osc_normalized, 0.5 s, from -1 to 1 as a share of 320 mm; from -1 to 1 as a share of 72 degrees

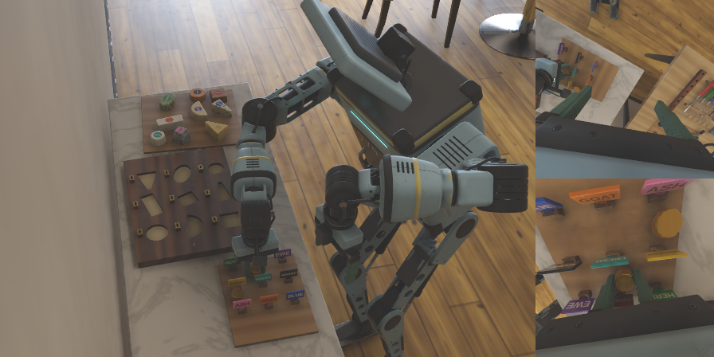R 533 81 34, 0 -1 -100, 99 -17 0, 31. L 469 333 305, 0 0 -100, 0 100 0, 110. Base. Camera 1062 1122 1441, -35 -65 -68, -88 47 1

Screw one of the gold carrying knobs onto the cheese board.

[-0.001, 0.000, 0.237, 0.000, 0.000, 0.000, 0.62, 0.000, 0.000, 0.000, 0.000, 0.000, 0.000, -1.00, 0.000, 0.000, 0.000]
